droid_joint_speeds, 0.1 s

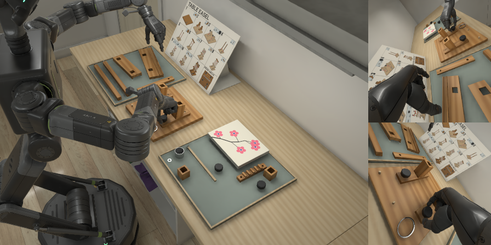R joints 93 40 -108 113 60 -44 40, 441 -66 925, 1 -2 -100, 69 73 -1, 21, tips 13 22 124, 19 71 125, 6 45 70, -10 41 63, -21 40 56. L joints 68 62 -56 83 103 -74 -45, 504 343 1013, 0 0 -100, -50 87 0, 56, tips 15 2 124, 15 -95 125, 6 -44 74, -10 -40 66, -22 -39 60. Torso joints 328. Base. Camera 237 -1059 1887, 20 68 -70, 96 -28 0

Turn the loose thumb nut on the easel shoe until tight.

[0.00, 0.00, 0.00, 0.00, 0.00, 0.00, 0.00, 0.88, -0.034, 0.036, -0.002, 0.028, -0.039, -0.002, 0.000, 0.000, 0.000, 0.000, 0.000, 0.000, 0.000, 0.000, 0.000, 0.00, 0.00, 0.00, 0.00, 0.00, 0.00, 0.00, 0.42, 0.000, 0.000, 0.000, 0.000, 0.000, 0.000, 0.000, 0.000, 0.000, 0.000, 0.000, 0.000, 0.000, 0.000, 0.000, 0.000, 0.000, 0.000, 0.00]
